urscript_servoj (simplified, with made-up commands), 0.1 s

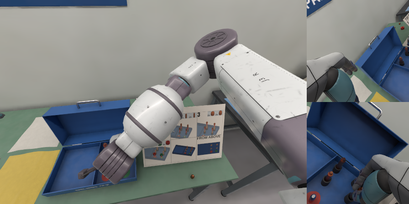R joints 119 12 -121 133 -139 88 -53, 466 90 95, 3 -4 -100, 100 7 3, 2, tips 22 45 153, 30 64 154, 6 71 155. L joints 79 110 -52 125 108 -52 -10, 487 496 357, 1 1 -100, -90 44 -1, 119, tips 22 14 152, 30 -130 154, 6 -130 154. Torso joints 480. Base. Head -10 42. Camera 198 -14 650, 73 -13 -67, -17 -98 0
right: servoj([2.0711, 0.2028, -2.1155, 2.3184, -2.4285, 1.5390, -0.9237])
right: rq_move(251)
right: set_thumb([0.022, 0.045, 0.153])
right: set_index([0.030, 0.064, 0.154])
right: set_middle([0.006, 0.071, 0.155])
left: servoj([1.3851, 1.9156, -0.9034, 2.1755, 1.8796, -0.9022, -0.1733])
left: rq_move(0)
left: set_thumb([0.022, 0.014, 0.152])
left: set_index([0.030, -0.130, 0.154])
left: set_middle([0.006, -0.130, 0.154])
set_torso([0.480])
set_base([0.000, 0.000, 0.0000])
set_head([-0.1740, 0.7320])

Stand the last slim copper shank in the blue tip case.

right: servoj([2.0652, 0.2004, -2.1214, 2.3145, -2.4359, 1.5395, -0.9209])
right: rq_move(255)
right: set_thumb([0.021, 0.057, 0.149])
right: set_index([0.030, 0.062, 0.153])
right: set_middle([0.007, 0.060, 0.149])
set_base([0.000, 0.000, -0.0001])
